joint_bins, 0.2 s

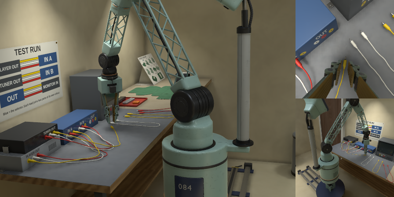R joints 121 28 126 -5 21 23, -300 -533 861, -7 -7 -100, -65 76 0, 23. Torso joints 16. Base. Camera 1545 311 1434, -92 -31 -23, -31 95 -5

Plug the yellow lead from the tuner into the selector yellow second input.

128 134 131 125 119 131 33 128 128 128 128
